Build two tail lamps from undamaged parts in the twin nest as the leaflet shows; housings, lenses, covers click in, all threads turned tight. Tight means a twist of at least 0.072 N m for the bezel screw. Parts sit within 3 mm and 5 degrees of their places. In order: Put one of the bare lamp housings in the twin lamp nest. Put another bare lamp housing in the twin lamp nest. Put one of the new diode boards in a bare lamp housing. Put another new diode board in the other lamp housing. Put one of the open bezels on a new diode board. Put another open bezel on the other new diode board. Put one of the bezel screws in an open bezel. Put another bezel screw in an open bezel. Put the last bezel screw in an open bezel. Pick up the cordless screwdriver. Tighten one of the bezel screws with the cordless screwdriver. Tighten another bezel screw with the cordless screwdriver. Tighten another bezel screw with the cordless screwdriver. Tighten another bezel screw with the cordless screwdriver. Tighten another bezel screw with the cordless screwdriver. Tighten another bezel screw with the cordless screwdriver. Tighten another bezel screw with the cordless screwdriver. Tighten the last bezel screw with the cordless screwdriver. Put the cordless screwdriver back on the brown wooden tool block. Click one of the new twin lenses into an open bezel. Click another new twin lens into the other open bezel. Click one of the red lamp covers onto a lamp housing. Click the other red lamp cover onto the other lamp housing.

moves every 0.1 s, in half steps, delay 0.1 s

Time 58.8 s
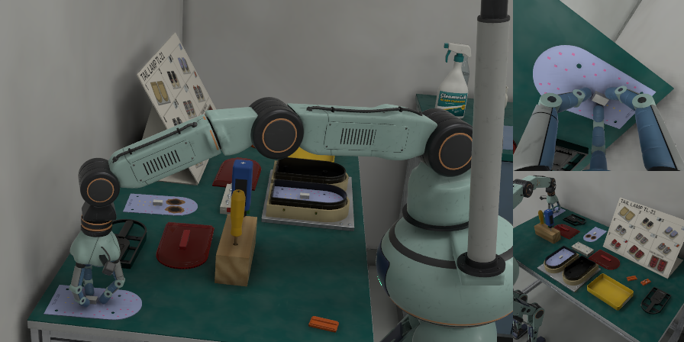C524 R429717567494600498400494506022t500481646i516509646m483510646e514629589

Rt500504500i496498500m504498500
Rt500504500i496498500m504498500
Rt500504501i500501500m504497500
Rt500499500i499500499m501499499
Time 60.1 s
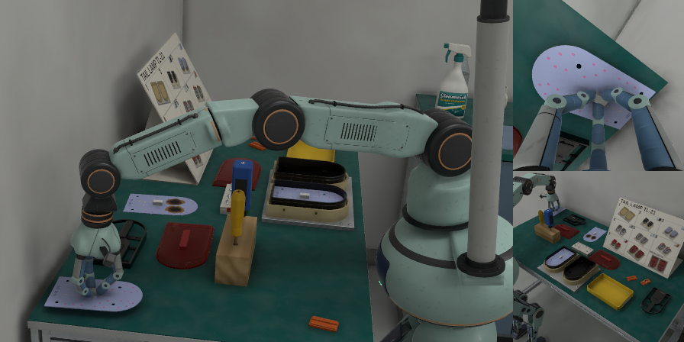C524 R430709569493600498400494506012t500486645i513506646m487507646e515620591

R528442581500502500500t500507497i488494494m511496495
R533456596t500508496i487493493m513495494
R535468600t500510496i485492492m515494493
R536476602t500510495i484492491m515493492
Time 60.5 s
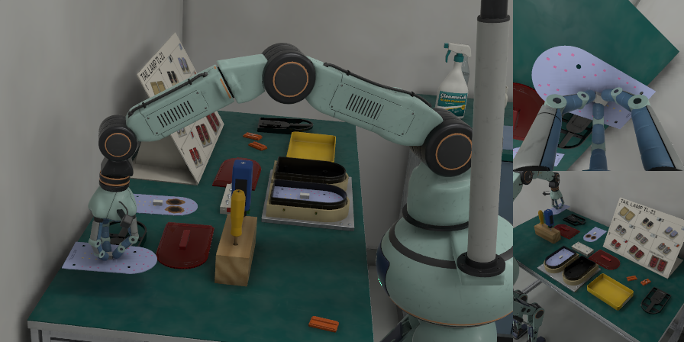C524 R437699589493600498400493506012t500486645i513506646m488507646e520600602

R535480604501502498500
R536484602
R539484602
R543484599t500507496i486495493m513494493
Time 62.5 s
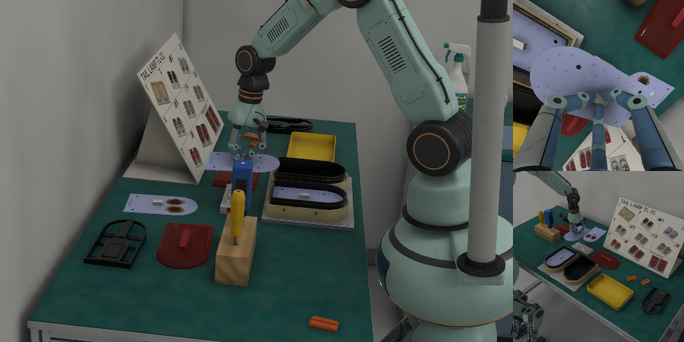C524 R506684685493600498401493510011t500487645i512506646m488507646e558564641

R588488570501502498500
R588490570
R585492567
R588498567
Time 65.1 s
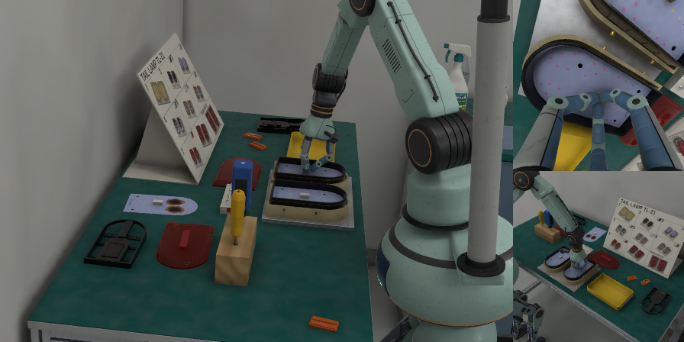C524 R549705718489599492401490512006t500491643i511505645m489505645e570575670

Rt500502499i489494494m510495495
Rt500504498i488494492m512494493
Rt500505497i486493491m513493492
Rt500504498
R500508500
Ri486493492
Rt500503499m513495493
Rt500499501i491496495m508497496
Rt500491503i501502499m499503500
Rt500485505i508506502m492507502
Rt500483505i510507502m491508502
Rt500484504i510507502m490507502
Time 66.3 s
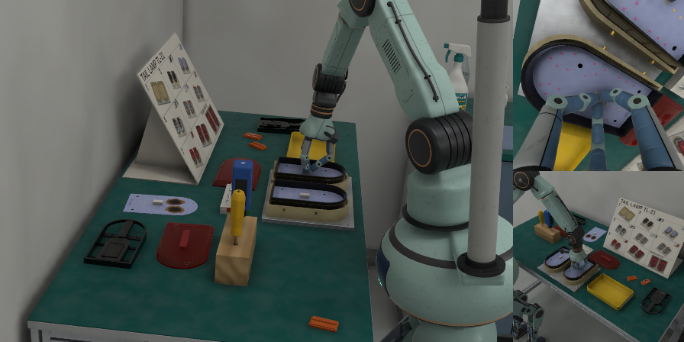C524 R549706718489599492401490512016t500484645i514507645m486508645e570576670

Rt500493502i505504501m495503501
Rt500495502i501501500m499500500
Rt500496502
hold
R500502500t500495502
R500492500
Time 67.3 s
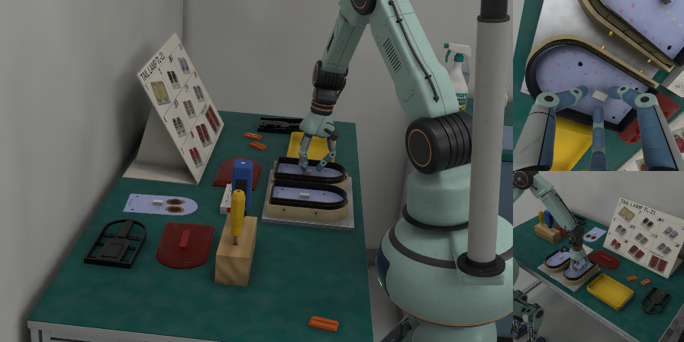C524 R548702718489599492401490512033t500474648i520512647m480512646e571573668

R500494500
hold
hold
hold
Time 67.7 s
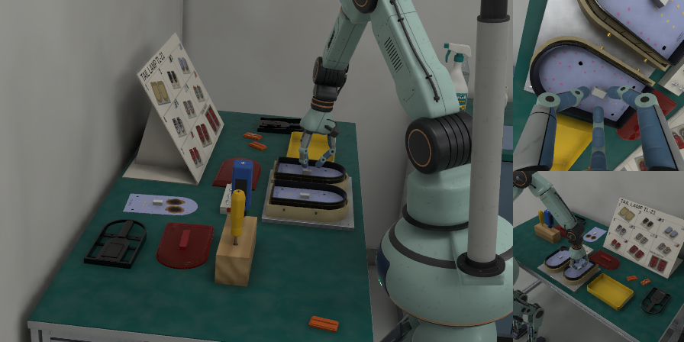C524 R548701718489599492401490512031t500476647i520512647m480512646e571573668

R497490498t500503499i497498499m503499499
R490478493t500508497i491494496m509495496
R468474476t500503499i496497499m504498499
R444478458t500499501i501501501m499501501
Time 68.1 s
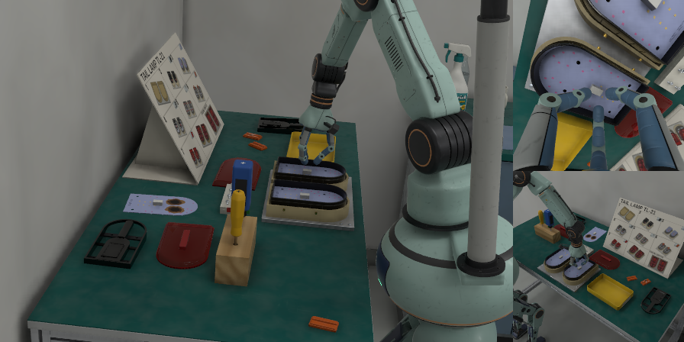C524 R545697716489599492401490512019t500482645i515508644m485509644e570570665

R427486447501500498500
R418496442502500497500
R413504439
R415508440501500498500i501500500
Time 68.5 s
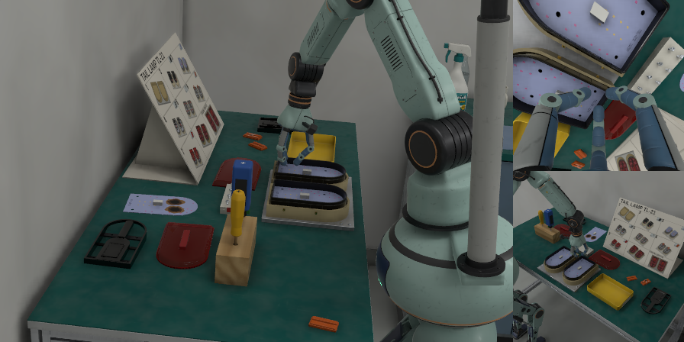C524 R528696703491599494401492512027t500479647i518511647m482511646e563569656

R415508437
R415510437501502498500
R415510440
R415510440501500498500
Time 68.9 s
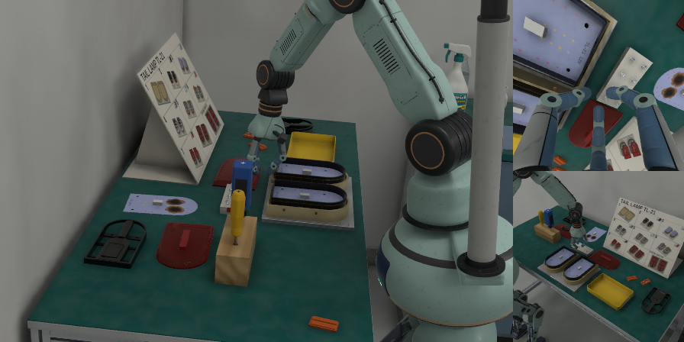C524 R510698690493600495401494512027t500479647i519511647m482511646e554571650

R413510439
R416510438501500498500
R416510438
R413510439500502500500
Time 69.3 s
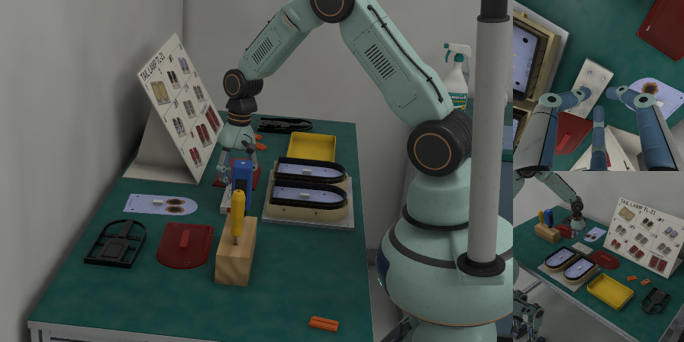C524 R491700676495600496401495512027t500479647i519511647m482511646e545575644

R415510440501502498500
R415510440501500498500
R416510438501500498500
R415510437
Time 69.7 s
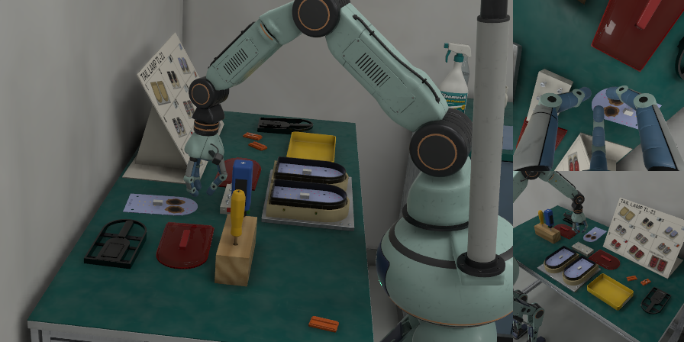C524 R473702663497600497401497513027t500479647i519511647m482511646e535583638

R413510439501500498500
R415510440
R415510440501500498500
R416510438
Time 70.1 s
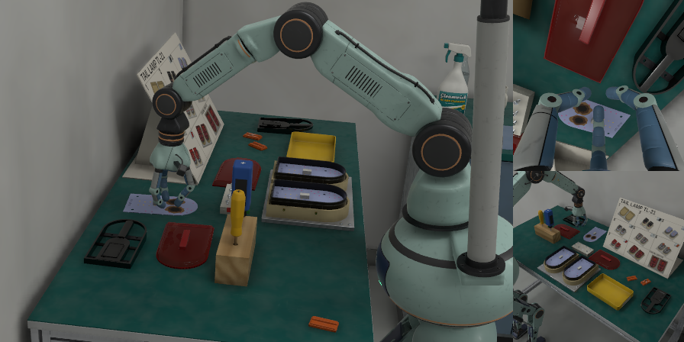C524 R452704648500600498401500513027t500479647i519511647m482511646e525594631

R418510439502502501500
R420510443502502501500
R432508451501500498500
R448506463
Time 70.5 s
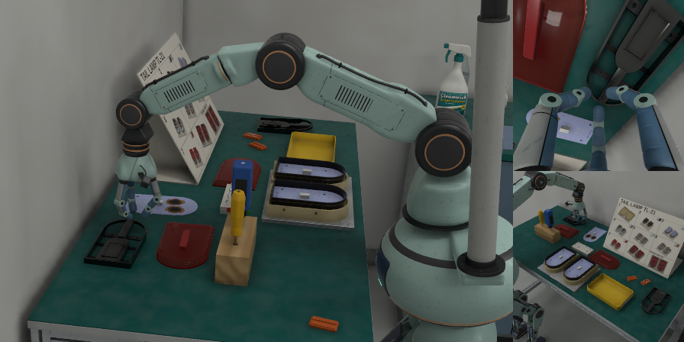C524 R437706637501600500401501514027t500479647i519511647m482511646e516610625

R464504474
R476504482
R487502491
R495502497
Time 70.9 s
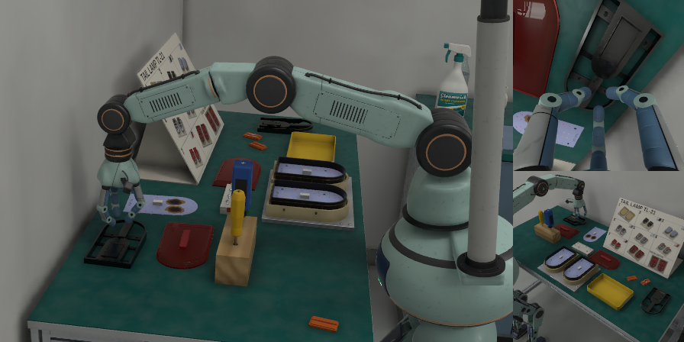C524 R431707633501600500401501514027t500479647i519511647m482511646e514619623

hold
hold
hold
Rt500488500i491495500m508495500
hold
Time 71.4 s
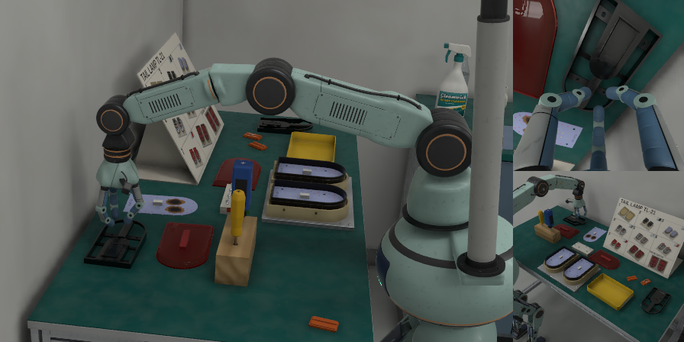C524 R431707633500600500401500514027t500476647i518510647m482511647e514619623

hold
Rt500496500
hold
hold
hold
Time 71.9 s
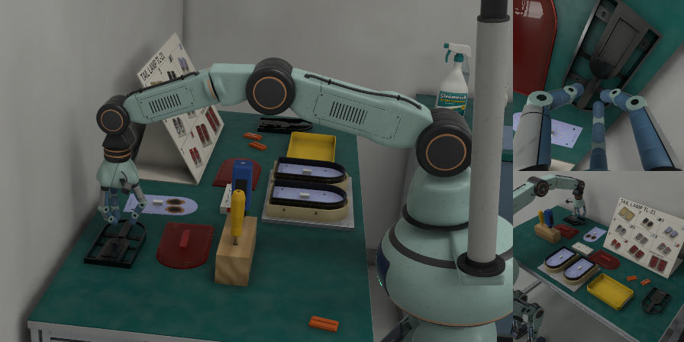C524 R431707633500600500401500514022t500466647i510506646m489506646e514619623

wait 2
R499508502
R499518502
R499532502
R500538500
R500530500
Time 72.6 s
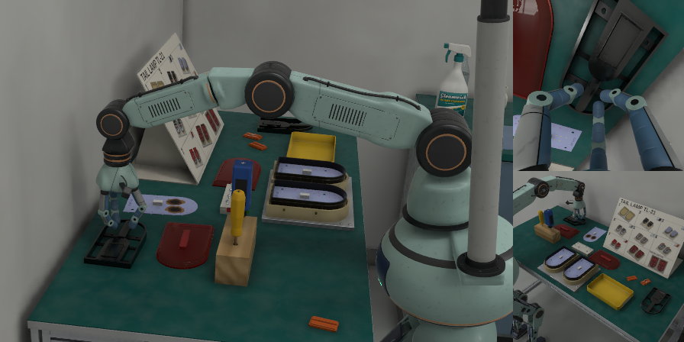C524 R431712633500600500401501514022t500466647i510506646m489506646e513623623

R500520500
hold
hold
R500500500
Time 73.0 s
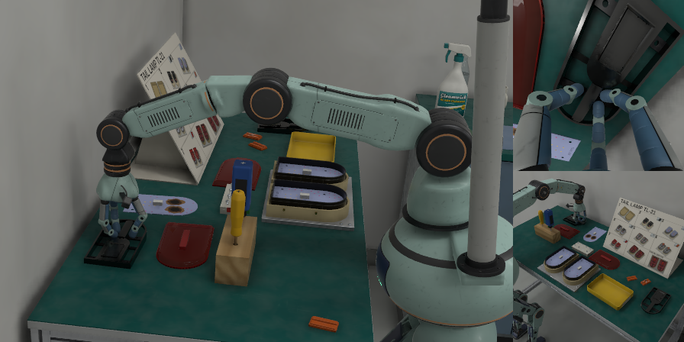C524 R431716633500600500401500514022t500466647i510506646m489506646e513624623

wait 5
Rt500506502i495497499m505497499
hold
Rt500507501
Rt500510499
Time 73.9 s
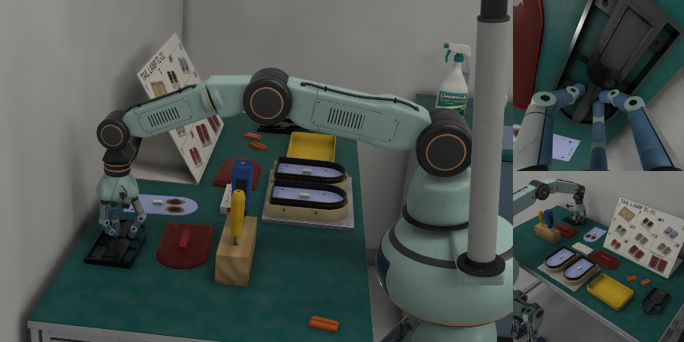C524 R431716633500600500401500514014t500471649i507504646m493504646e513624623

Rt500510498
Rt500511499i498499499
Rt500511498i497497498m503497499
Rt500513496i496495496m505494497
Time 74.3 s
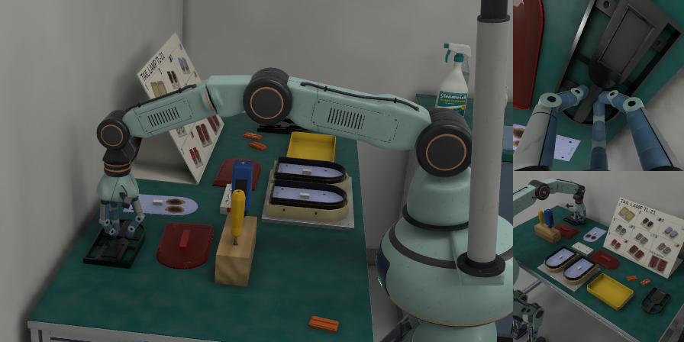C524 R431716633500600500401500514012t500475649i507505647m493506646e513624623

Rt500516494i495493496m506492496
Rt500518492i495491495m506490495
Rt500518492i494489494m506488494
Ri495488494
R500498500
R500488500
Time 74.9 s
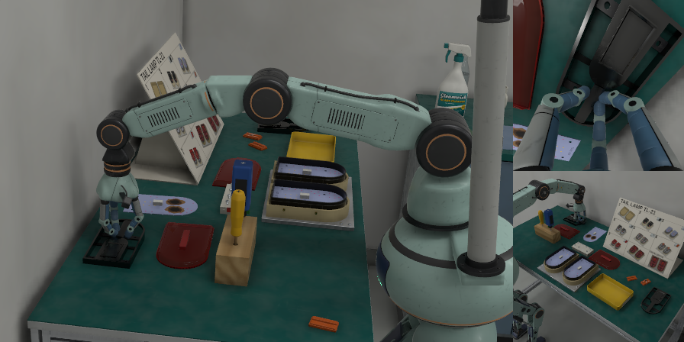C524 R431715633500600500401500514011t500477649i507505646m494506646e513624623

R505474503500504500500
R526458515500512500500
R551448528500524500500
R573452538500534500500
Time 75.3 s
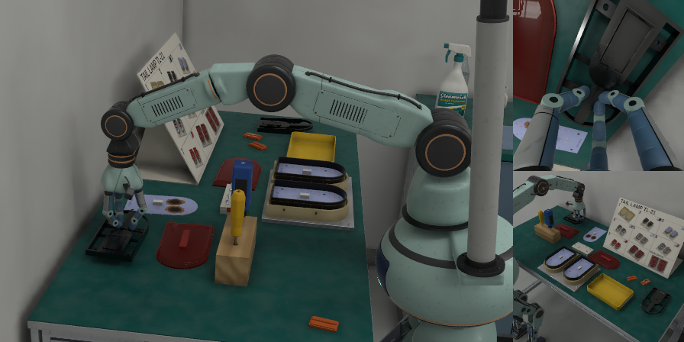C524 R437708636500600500403500523011t500477649i507505646m494505646e516611624

R588464545500540500500
R596472551500544500500
R596478551500544500500
R597482549499544497500
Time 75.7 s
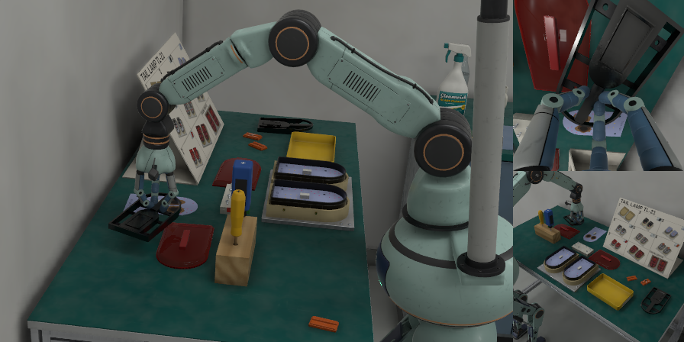C524 R456701647498600500415499552011t500477649i507505646m494505646e527589629

R600482548499542497500
R600484544498540499500
R600484541500538500500
R602486541501538498500
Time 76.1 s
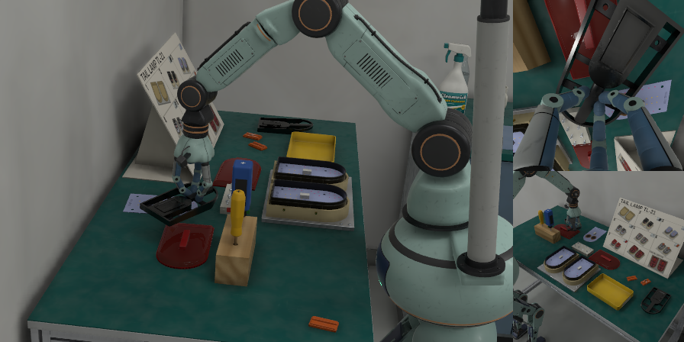C524 R478697657498600500435499576011t500477649i507505646m494505646e539576633

R602486538499536497500
R603486536498534499500
R601486535500534500500
R602488533500532500500
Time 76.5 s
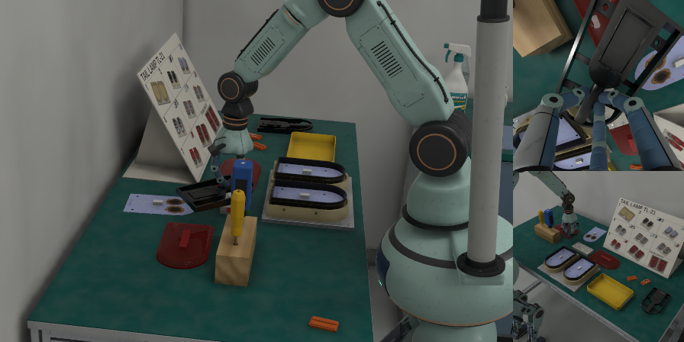C524 R500694665498600500457499590011t500477649i507505646m494505646e551566635

R603488532498532499500
R605488530499532497500
R606488531499530497500
R605488530500528500500
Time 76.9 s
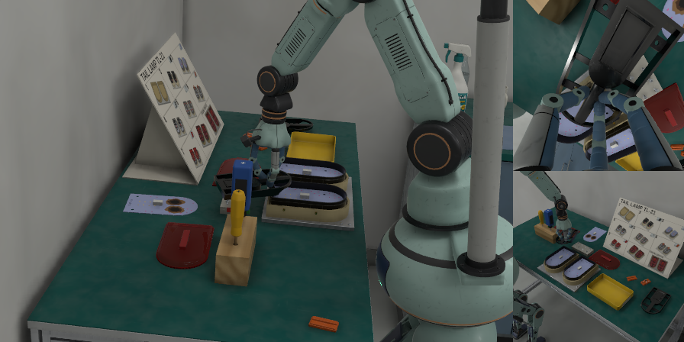C524 R523692672498600500480500598011t500477649i507505646m494505646e563559636

R605490530500530500500
R603496529499530497500
R598504528499528497500
R583516526501524498500
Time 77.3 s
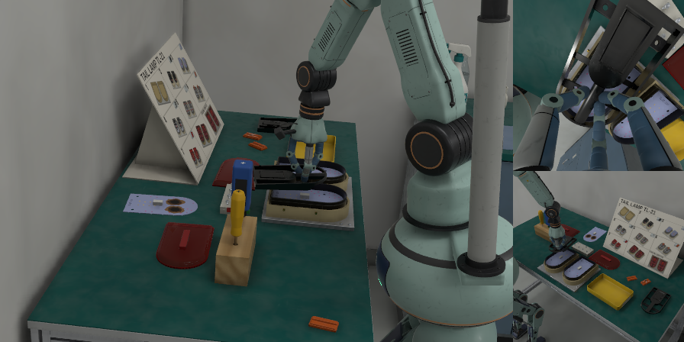C524 R546691678497600500502500600011t500477649i507505646m494505646e573555637

R562528519501518498500
R533530512
R511522505
R500512500500500500500
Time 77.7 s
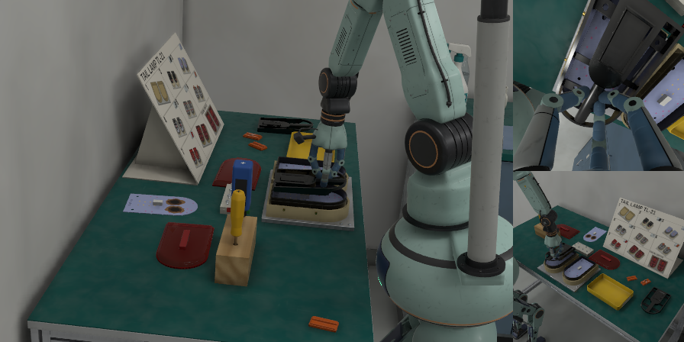C524 R555696681498600500510500600011t500477649i507505646m494505646e573557642

R498506499
hold
hold
hold
R502506501496504499500
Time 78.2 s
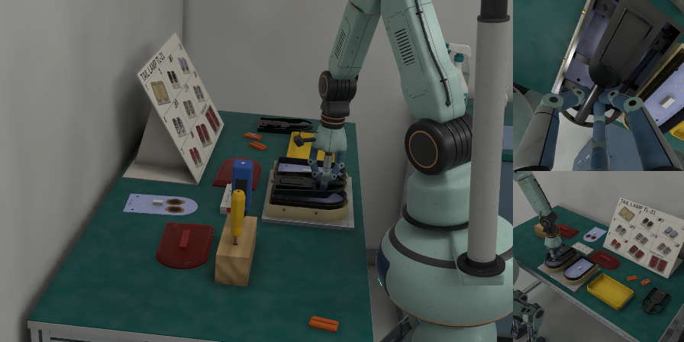C524 R554697681497600500510500599011t500477649i507505646m494505646e572557643

R502512501492506502500
R501524503492504502500
R502532501
R500528500500500500500
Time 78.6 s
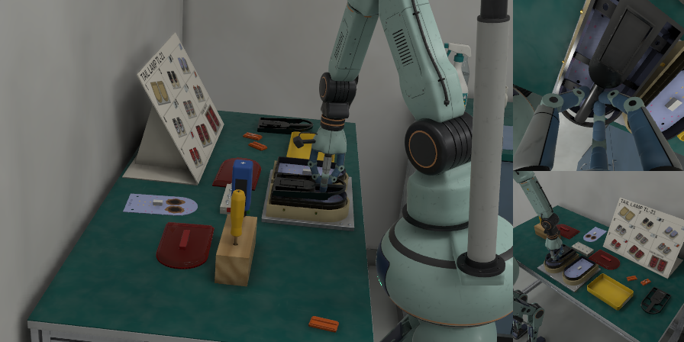C524 R555701681497600495513505599010t500476649i507504646m494505646e570561648

R500518500
R500510500
hold
hold
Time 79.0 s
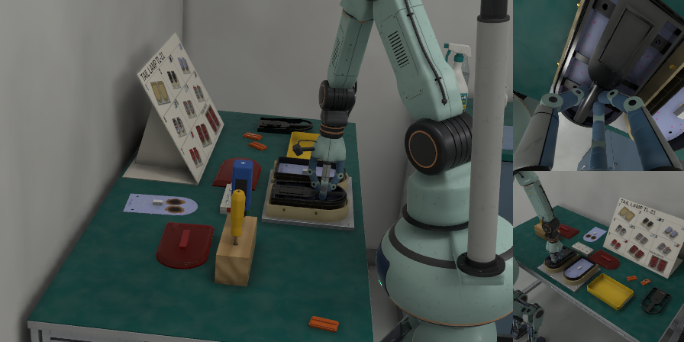C524 R555704681497600495513505599010t500476649i507504645m494504646e569562650

hold
hold
Rt500494498i504503500m496503500
Rt500495498
Rt500495498i504502500m496502500
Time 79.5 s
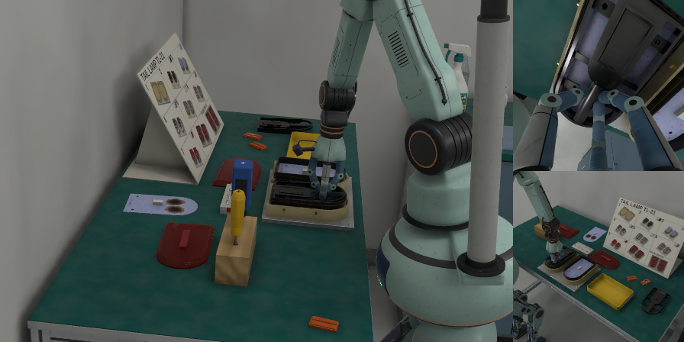C524 R555704681497600496513505599017t500471647i510506645m492506645e569562650

Rt500493498i504502500m495502500
Rt500492500i501500501m498500501
Rt500496500i500500501m500500501
Rt500500501i499499501m501499501
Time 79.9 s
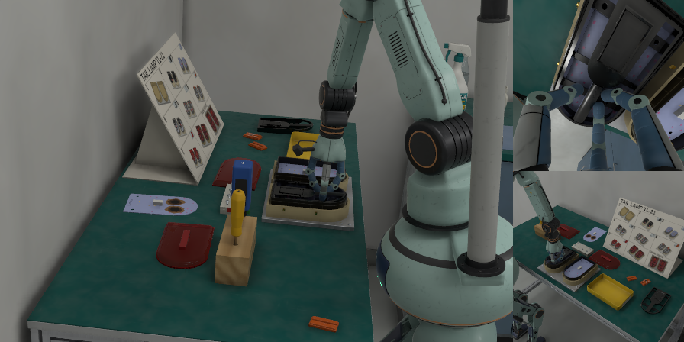C524 R555704681497600496513505599025t500465647i512506646m489507646e569562650

Rt500503500
hold
Ri499500500
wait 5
R501498503
R502492504
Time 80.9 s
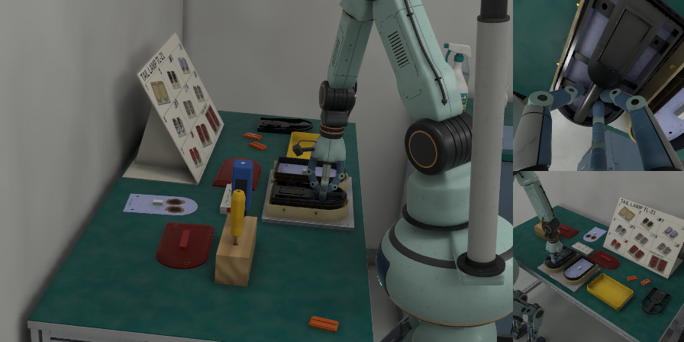C524 R555704681497600496513505599022t500467647i510506646m490506646e569562650

R501484503
R500480500
R500480500
R500484500
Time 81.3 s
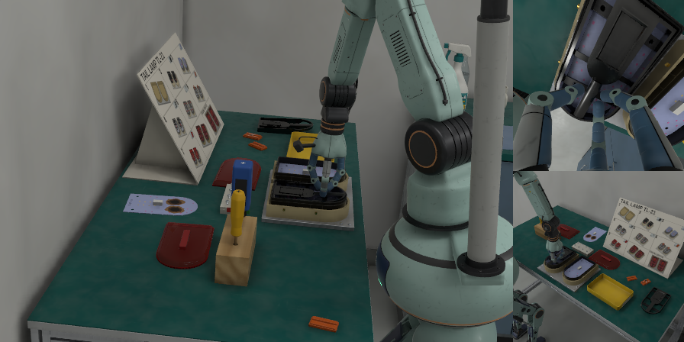C524 R555701681497600496513505599022t500467647i510506646m490506646e571560647

R499490502
hold
hold
hold
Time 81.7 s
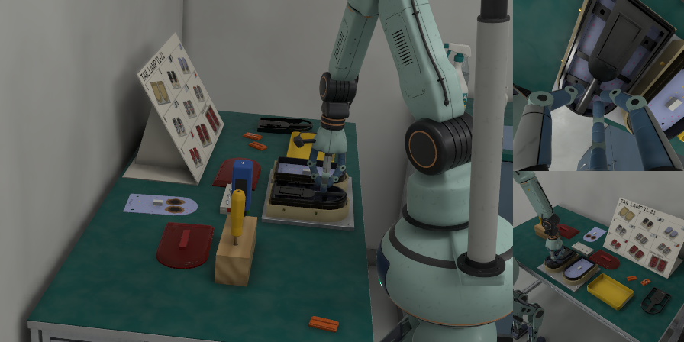C524 R555699681497600496513505599022t500467647i510506646m490506646e571559646

hold
R500492500
R500484500
R500482500
R500486500
R500490500
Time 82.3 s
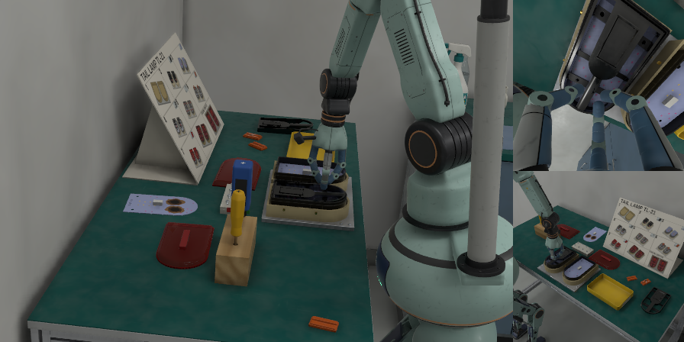C524 R555696681497600496513505599022t500467647i510506646m490506646e573558644

hold
hold
hold
B499499500
B499496500
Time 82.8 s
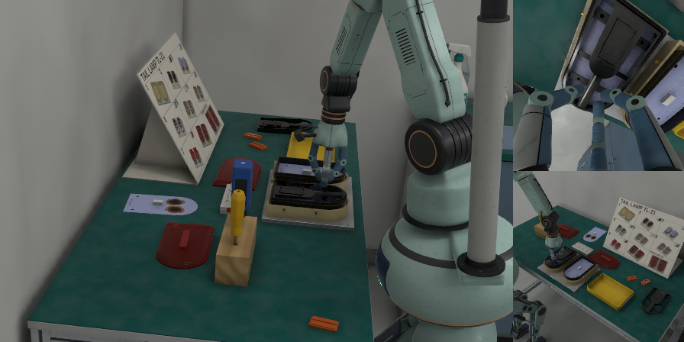C524 R555695681497600496513505599022t500467647i510506646m490506646e573557644

B498492500
B497488500
B496484500
B495480500
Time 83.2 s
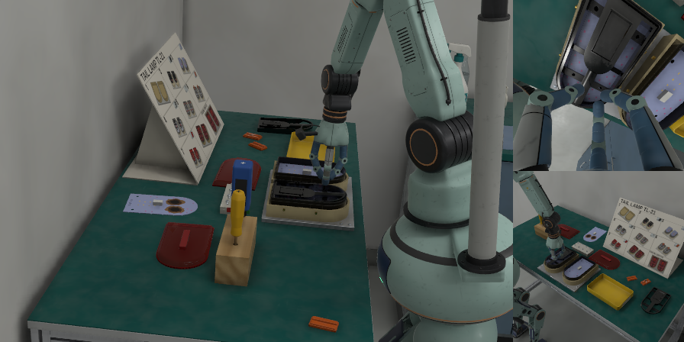C524 R557695686497600496513505599022t500467647i510506646m490506646e575557648

B494477500
B494474500
B493471500
B492468500
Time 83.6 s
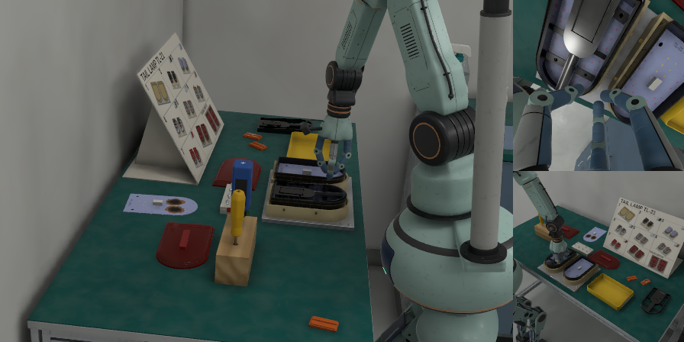C524 R561695699497600496513505599022t500467647i510506646m490506646e579557659

B491466500
B491464500
B491463500
B491462500
